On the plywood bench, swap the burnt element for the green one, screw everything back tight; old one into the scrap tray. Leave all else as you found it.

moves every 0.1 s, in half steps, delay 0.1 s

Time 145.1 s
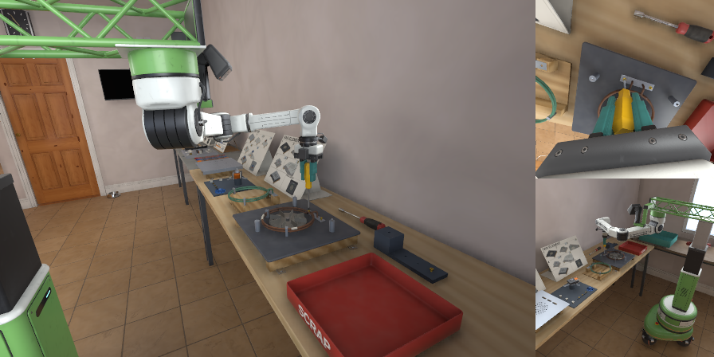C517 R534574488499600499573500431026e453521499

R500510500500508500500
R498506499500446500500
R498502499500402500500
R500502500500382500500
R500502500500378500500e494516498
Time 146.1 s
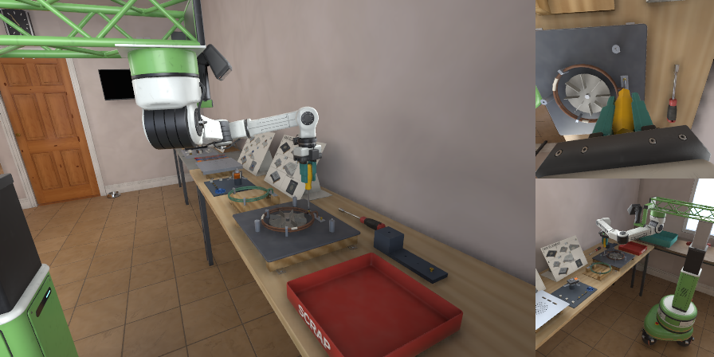C517 R534576488502600499579499561026e452527498

R500502500498378499500
R501502498500376500500e504520495
R501502498500376500500
R501502498500378500500e504520495
R500502500498378499500
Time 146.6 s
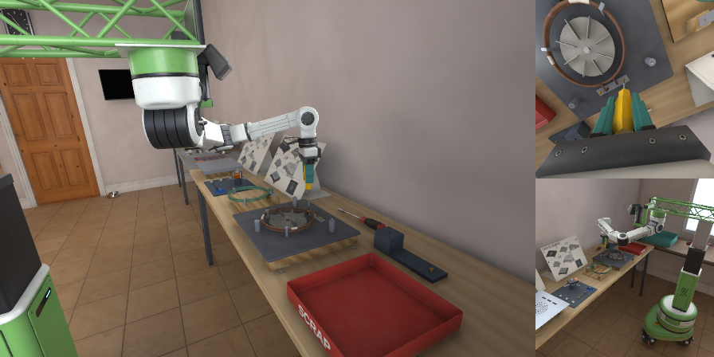C517 R534575488502600501480499598026e452532497

R500502500498378499500e506522494
R500502500498376499500
R500502500498376499500
R500502500498378499500e508526490
R500502500500378500500
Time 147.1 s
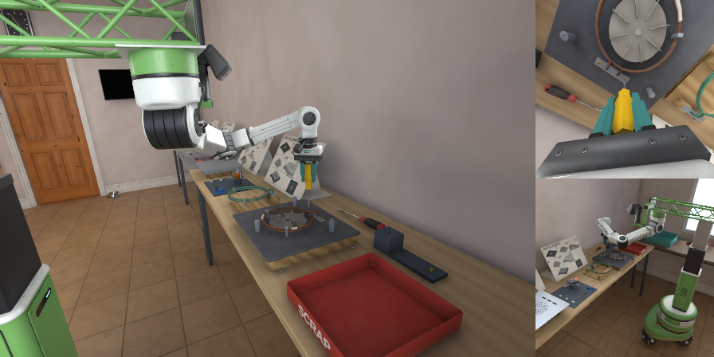C517 R534575488500600502403500525026e455538495

R501502498500376500500
R498502499501376498500e508530488
R498502499499378497500
R500502500498378499500e508524490
R501502498500386500500e506512494
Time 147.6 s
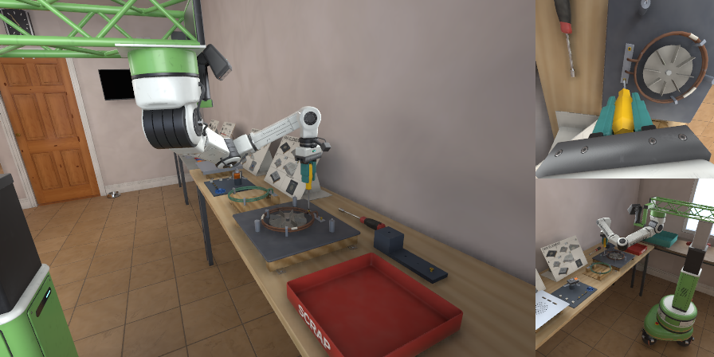C517 R534575488498600501444500417026e458546492

R500502500500426500500
hold
R500502500
hold
R500502500500502500500
R500494500500514500500e494478511
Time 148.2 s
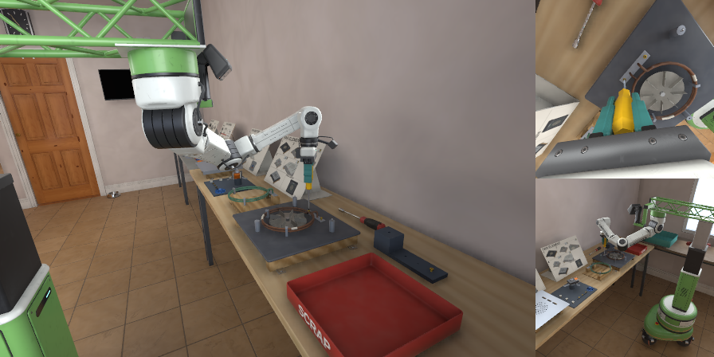C517 R534575488498600501473500404026e458547491

R500488500500534500500e489452522
R501488498500570500500e476412534
R501494498500600500500e473380537
R497498501498614499500e477400526
R497498501498618499500e484448511
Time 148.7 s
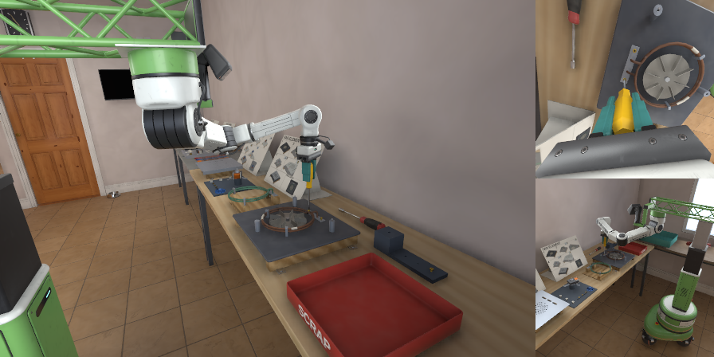C517 R534574488498600502431500427026e455530497

R500498500498618499500
R500498500500618500500e499484502
R500500500500620500500
R500500500500620500500
R501500498500618500500
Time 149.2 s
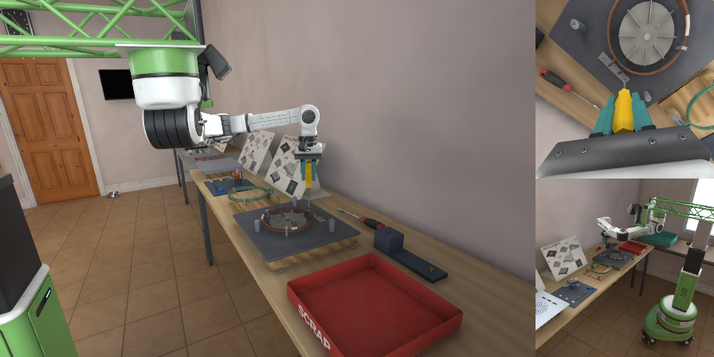C517 R534574488501600502404500528026e452522499

R499498497502618501500
R498498499502620501500
R500500500500620500500
R500500500500618500500
R500500500500618500500
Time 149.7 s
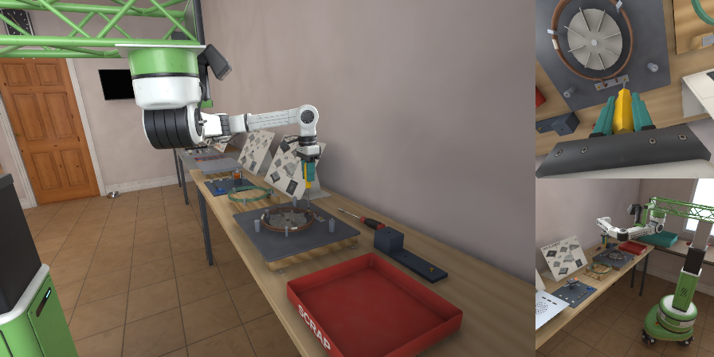C517 R534574488502600500481500598026e451521499

R500498500500620500500
R500500500500620500500
R500500500500618500500
R500498500500618500500
R500498500501618498500
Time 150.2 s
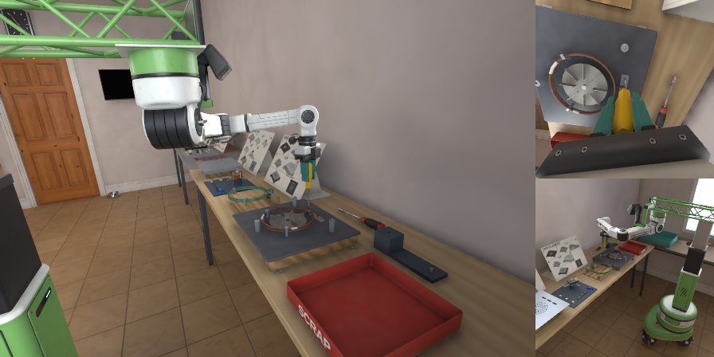C517 R534574488501600498579500562026e452521499

R498500499501620498500
R498500499500620500500
R500498500502618501500e509504499
R500498500500618500500
R500500500500610500500
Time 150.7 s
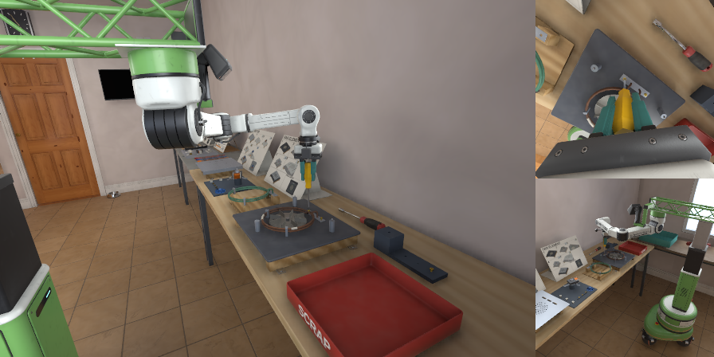C517 R534574488499600498586500449026e453522499

R500506500500564500500e501512498
R500510500500508500500
R500508500500448500500
R500502500500404500500
R498502499500382500500e494516498
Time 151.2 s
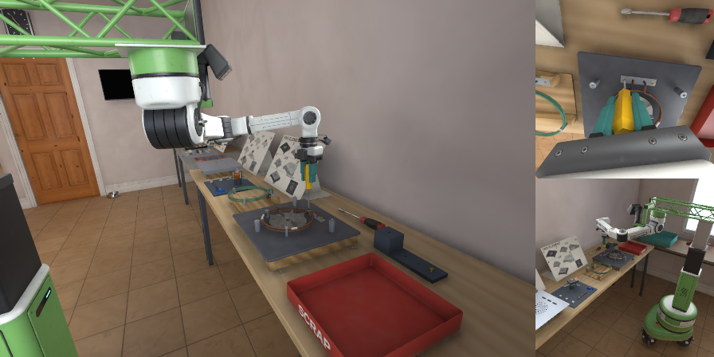C517 R534575488499600499571500430026e453524499

R498502499500378500500
R499502497500376500500e497518497
R501502498500376500500
R500502500498378499500e497518497
R500502500498378499500
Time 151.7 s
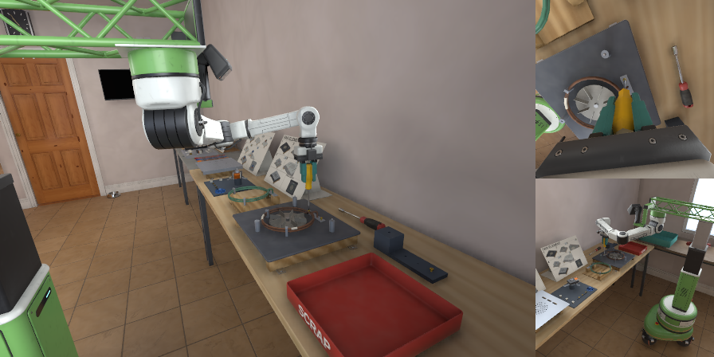C517 R534575488501600499591500542026e452530498

R500502500500376500500
R501502498500376500500e502520494
R500502500498378499500
R500502500498378499500
R501502498500378500500e504524493
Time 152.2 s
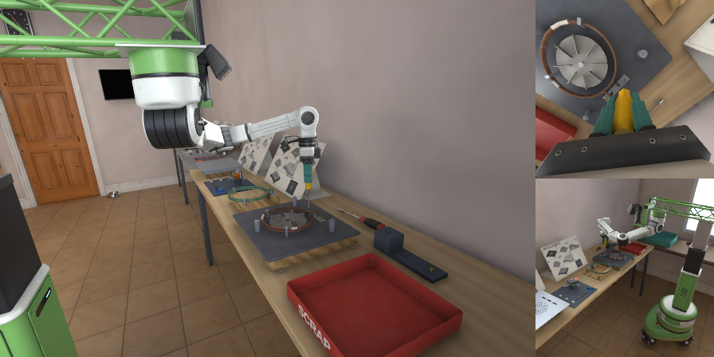C517 R534575488502600500502500600026e453535496

R501502498500378500500
R500502500498378499500e507524492
R498502499498378499500
R498502499500378500500
R501502498500378500500e510528489
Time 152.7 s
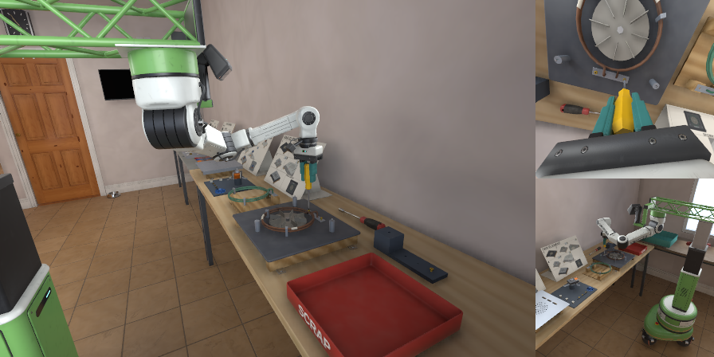C517 R534575488501600502417500556026e455540495

R500502500498376499500
R500502500498376499500e511530487
R500502500500378500500e508520490
R498502499500378500500e503506497
R498502499501378498500e500500500
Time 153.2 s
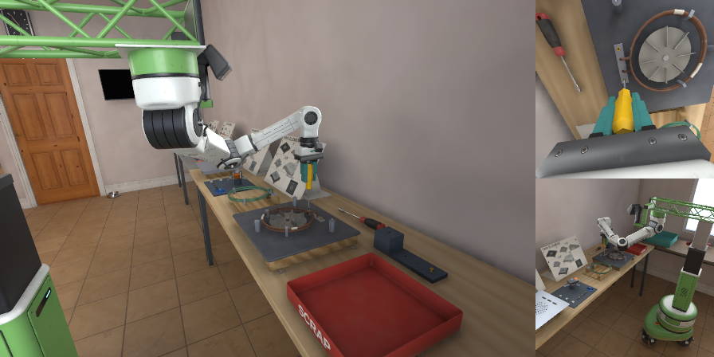C517 R534575488498600502420500440026e458546492

R500502500500386500500e497500501
R500502500500426500500
hold
hold
hold
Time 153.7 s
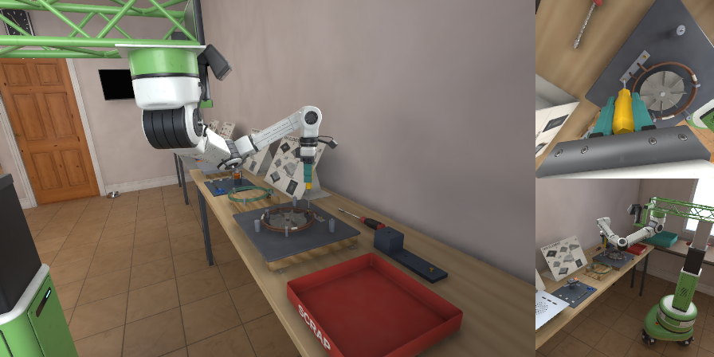C517 R534575488498600501473500404026e458547491

R500496500500514500500e494476511
R501488498500536500500e489450522
R501486498500572500500e483412532
R500494500500602500500e477376537
R497498501498614499500e477398526
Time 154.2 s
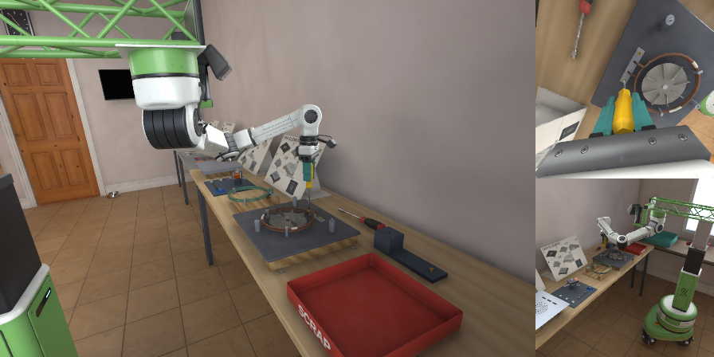C517 R534574488498600502447500415026e456536496

R497498501498616499500
R500500500500618500500e492478504
R500500500500620500500
R500498500500620500500
R500500500500618500500
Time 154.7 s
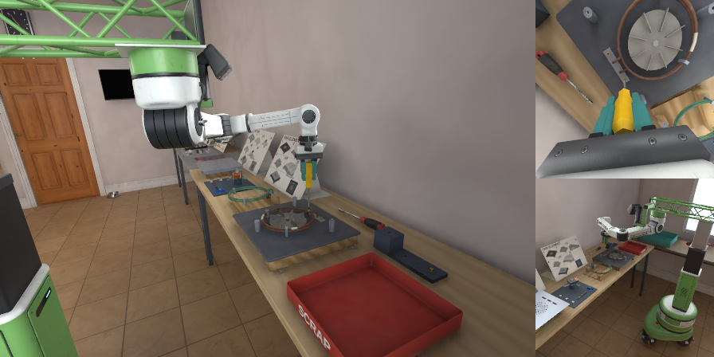C517 R534574488500600502400500506026e453522499

R501498498502618501500
R500498500502618501500
R498500499500620500500
R498500499499620502500
R500500500500618500500
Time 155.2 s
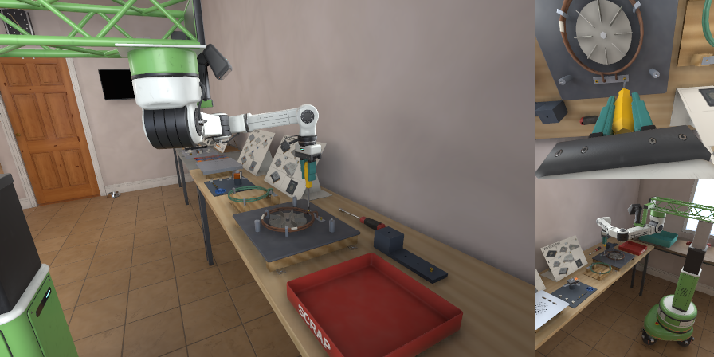C517 R534574488502600501460500592026e451522499

R500498500500618500500
R498500499500618500500
R500500500502620501500
R500500500500620500500
R500498500500618500500
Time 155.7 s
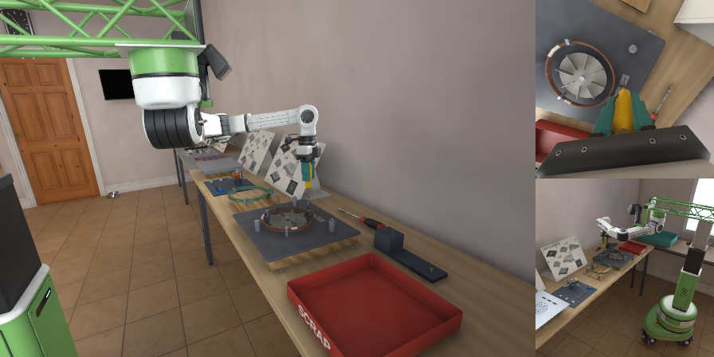C517 R534574488501600499563500577026e452521499

R500498500500618500500
R500498500500620500500
R500500500500620500500e503510499
R501500498500618500500
R501500498500618500500
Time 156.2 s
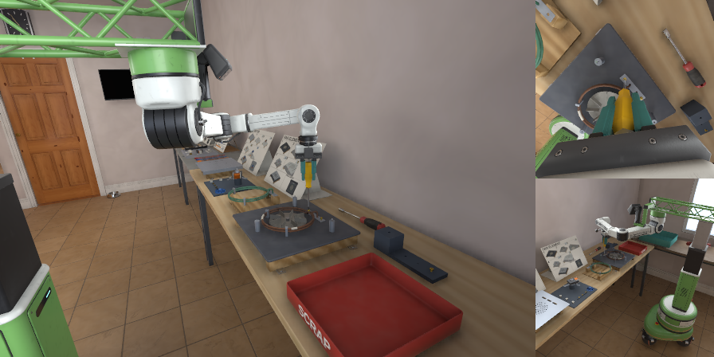C517 R534574488499600498598500479026e453522499

R500498500500610500500
R497504501500564500500
R497510501500508500500
R500508500500448500500
R500502500500404500500
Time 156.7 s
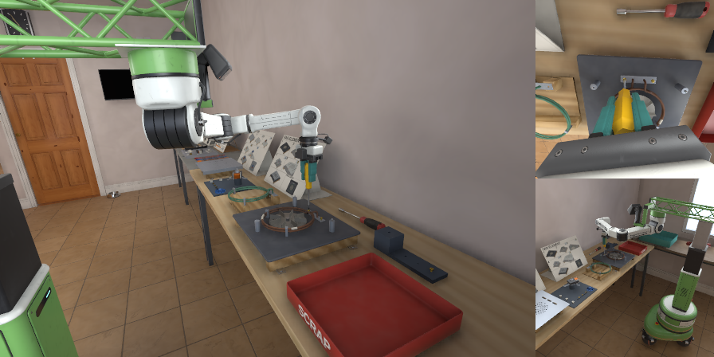C517 R534575488499600499562500421026e453522499

R500502500500382500500
R498502499500378500500
R499502497500378500500e497518497
R499502497500376500500
R500502500500376500500
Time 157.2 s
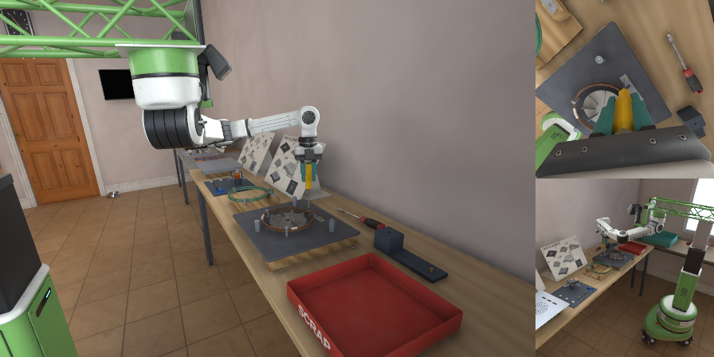C517 R534575488500600498600500509026e452527498

R500502500498378499500e499520496
R500502500498378499500
R501502498500378500500
R501502498499378502500e504520495
R500502500498378499500
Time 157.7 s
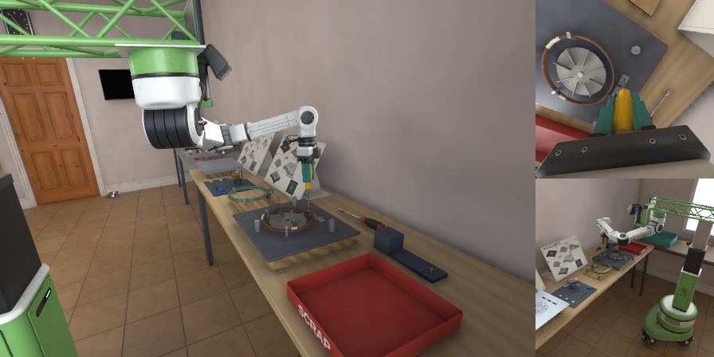C517 R534575488502600500535499594026e452533497

R500502500498376499500e504522493
R501502498500376500500
R501502498500378500500
R500502500498378499500e507526492
R500502500498378499500
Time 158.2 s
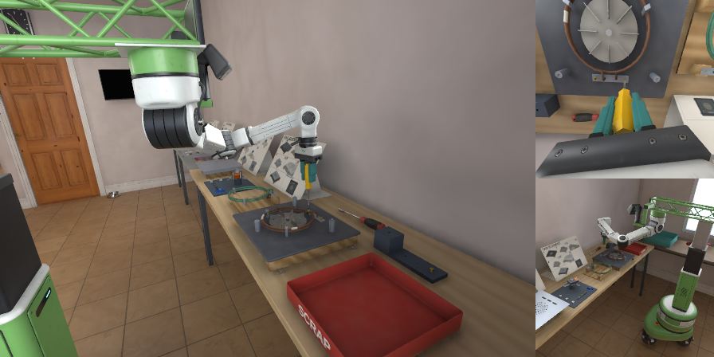C517 R534575488501600502431499573026e454538495

R500502500500378500500
R501502498500378500500e511530487
R498502499498376499500
R498502499498376499500e508522490
R500502500500378500500e503508497
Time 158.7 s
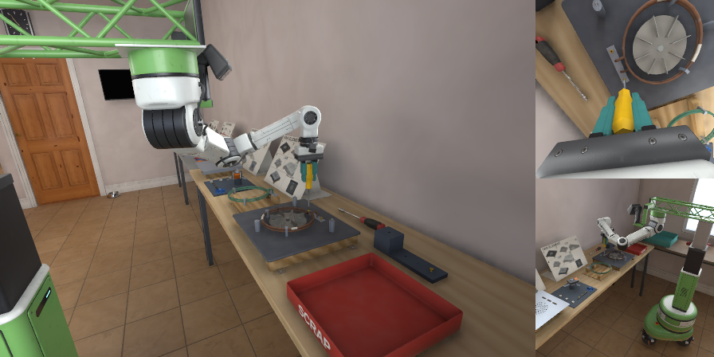C517 R534575488499600502405500470026e457545492

R501502498500378500500e502498501
R501502498500386500500e500498500
R501502498500426500500
hold
hold
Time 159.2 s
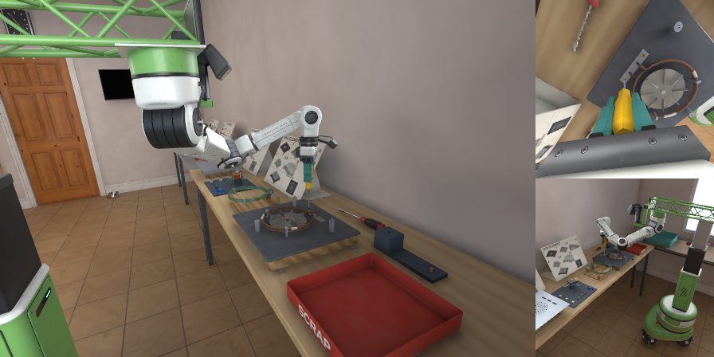C517 R534575488498600501471500404026e458546492

hold
R500496500498514499500e492480510
R500488500500536500500e487454521
R501486498501570498500e479412533
R501492498500602500500e473376537
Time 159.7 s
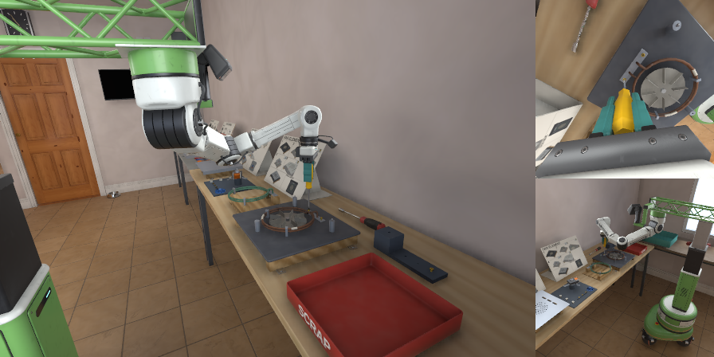C517 R534574488498600501461500408026e457542494

R497498501497616501500e481396525
R497500501498618499500
R500500500498618499500e492478504
R500500500500618500500
R500498500500618500500
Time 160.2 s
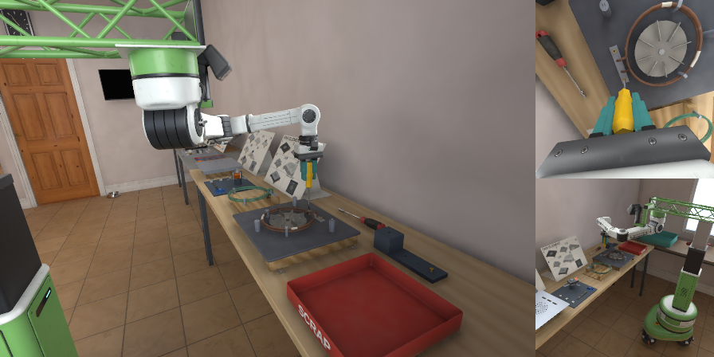C517 R534573488500600502401500485026e453522499

R500500500500618500500
R501498498500618500500
R499498497500620500500
R498498499502620501500
R500500500502618501500
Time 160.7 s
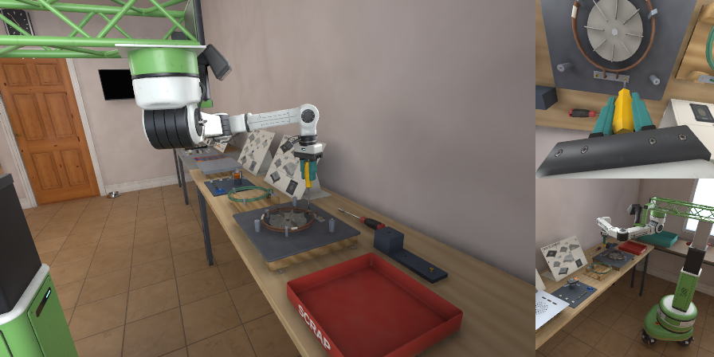C517 R534573488502600501441500581026e452521499

R500500500500618500500
R500500500500620500500
R500500500500620500500
R500500500500618500500
R498498499500618500500
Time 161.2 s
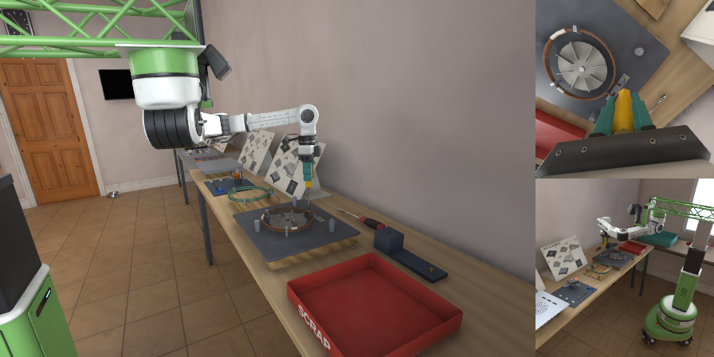C517 R534574488502600499555500584026e452521499

R498498499500618500500
R500500500500620500500
R500500500500620500500
R500498500500618500500e503510499
R500498500500618500500
